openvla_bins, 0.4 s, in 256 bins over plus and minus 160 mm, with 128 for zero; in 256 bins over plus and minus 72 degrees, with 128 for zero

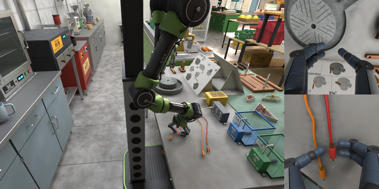R 234 251 1052, 6 80 60, 89 23 -40, 25, tips 0 -22 129, 12 20 131, -12 21 131. L 274 -268 1540, 1 86 52, -10 -51 85, 29, tips 0 24 145, 12 -22 147, -12 -22 147. Base. Camera 764, -1 -85 -52

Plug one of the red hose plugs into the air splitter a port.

128 128 128 128 128 128 22 128 135 128 128 120 127 128 122 128 128 128 128 128 128 128 59 128 128 128 128 128 128 128 128 128 128 128 128
